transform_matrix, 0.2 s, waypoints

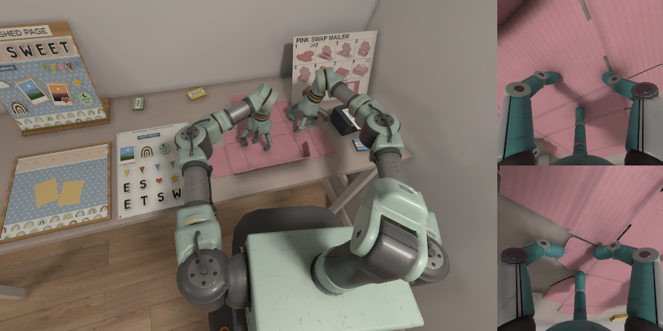R 659 -162 13, -3 19 -98, -17 97 20, 46, tips 0 -34 135, 26 15 133, -26 15 132. L 575 26 18, 1 -1 -100, -18 98 -1, 75, tips 0 46 147, 40 -22 147, -39 -23 147. Base. Camera -26 175 822, 52 -11 -85, -10 -99 7
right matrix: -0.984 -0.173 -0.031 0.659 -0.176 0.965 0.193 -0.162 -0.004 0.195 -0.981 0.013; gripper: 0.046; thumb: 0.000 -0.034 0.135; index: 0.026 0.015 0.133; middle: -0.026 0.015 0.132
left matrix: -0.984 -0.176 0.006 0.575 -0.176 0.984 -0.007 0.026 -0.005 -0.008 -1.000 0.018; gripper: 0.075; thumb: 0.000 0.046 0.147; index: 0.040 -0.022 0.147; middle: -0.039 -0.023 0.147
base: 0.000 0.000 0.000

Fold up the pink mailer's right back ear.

right matrix: -0.984 -0.174 -0.037 0.658 -0.178 0.964 0.199 -0.155 0.001 0.202 -0.979 0.027; gripper: 0.031; thumb: 0.000 -0.025 0.132; index: 0.025 0.015 0.133
left matrix: -0.984 -0.178 0.006 0.575 -0.178 0.984 -0.001 0.027 -0.006 -0.002 -1.000 0.001; gripper: 0.081; index: 0.039 -0.030 0.148; middle: -0.043 -0.024 0.147
base: 0.000 0.000 0.001
